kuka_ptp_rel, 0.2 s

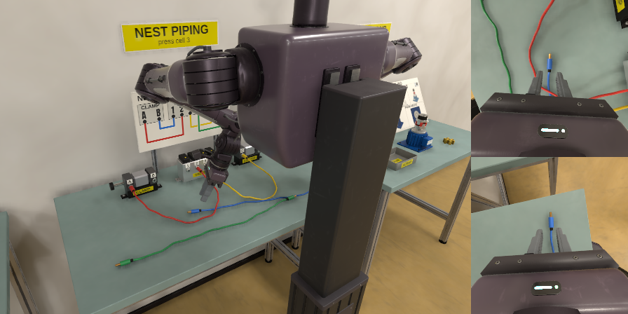R joints 79 79 -125 115 -64 -38 44, 265 -449 75, -4 -40 -92, -99 11 -1, 27. L joints 79 5 -122 94 -82 -22 75, 373 102 72, 15 39 -91, 93 -35 1, 27. Torso joints 900. Base. Camera -472 514 702, 75 -48 -46, -54 -84 1

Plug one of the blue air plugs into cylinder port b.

R: PTP_REL {A1 -4.07, A2 0.00, A3 3.40, A4 -1.56, A5 0.51, A6 -0.01, A7 0.17}
L: PTP_REL {A1 0.38, A2 -0.70, A3 -1.46, A4 -0.64, A5 1.30, A6 1.09, A7 1.02}
SET_torso({t1 -1.0})
